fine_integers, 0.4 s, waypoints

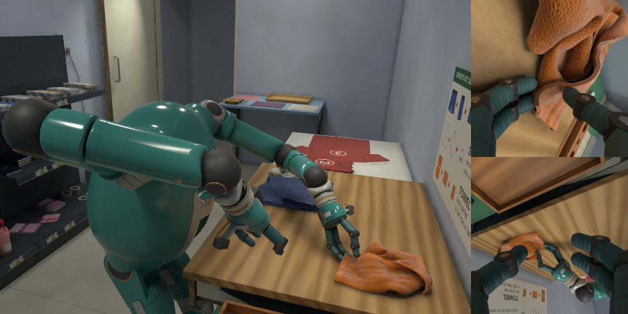R 388 -337 1063, 24 53 -81, -90 43 0, 46, tips 0 -32 146, 12 31 147, -12 31 146. L 570 -47 895, 52 -51 -68, 48 -49 73, 27, tips 0 23 146, 12 -21 147, -12 -22 146. Base. Camera 512 -995 1476, -26 91 -33, 96 29 3
38786,-33664,106330,-13820,21816,4500,4566,0,-3200,14574,1152,3062,14663,-1151,3090,14645,56970,-4671,89460,21814,8978,4000,2721,0,2275,14563,1151,-2138,14651,-1152,-2175,14633,0,0,0

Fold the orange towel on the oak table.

38753,-33650,106335,-13819,21814,4504,4592,0,-3193,14559,1151,3059,14654,-1151,3026,14638,57760,-5339,89492,21819,8984,4005,2794,0,2318,14575,1151,-2192,14663,-1151,-2221,14645,-68,38,2
